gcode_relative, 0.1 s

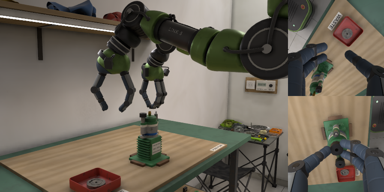R 642 -16 220, 0 -1 -100, -100 4 0, 15, tips 0 -17 145, 12 16 146, -12 15 146. L 569 244 254, 0 0 -100, 84 54 0, 32, tips 0 25 145, 12 -24 147, -12 -24 147. Base. Camera 60 715 366, 64 -76 -12, -76 -65 0

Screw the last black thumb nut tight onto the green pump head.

T1 G91 G1 X0.3 Y-0.1 Z-0.1 A0.0 B0.0 C0.0 S0.9
T2 G91 G1 X0.0 Y0.0 Z0.0 A0.0 B0.0 C0.0 S32.2
